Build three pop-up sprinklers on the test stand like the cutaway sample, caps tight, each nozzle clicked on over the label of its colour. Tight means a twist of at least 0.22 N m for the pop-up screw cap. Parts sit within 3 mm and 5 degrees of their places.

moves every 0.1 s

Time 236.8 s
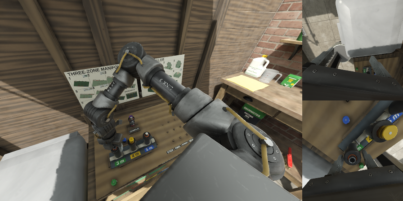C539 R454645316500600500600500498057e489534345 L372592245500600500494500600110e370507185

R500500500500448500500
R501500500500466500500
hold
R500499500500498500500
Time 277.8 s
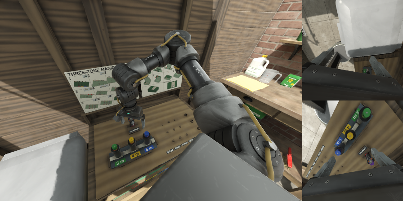C539 R478618337500600500403500526110e529526362 L372592245500600500494500600110e370507185

hold
hold
hold
hold
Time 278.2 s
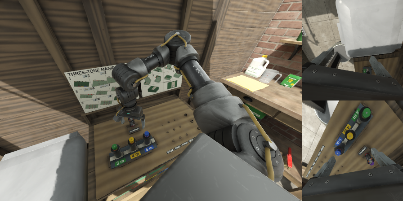C539 R478618337500600500403500526110e529526362 L372592245500600500494500600110e370507185

hold
hold
hold
hold
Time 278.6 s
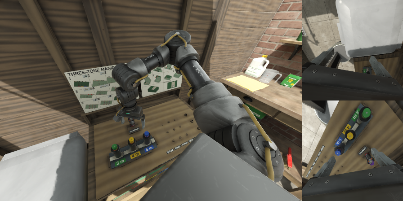C539 R478618337500600500403500526110e529526362 L372592245500600500494500600110e370507185

done
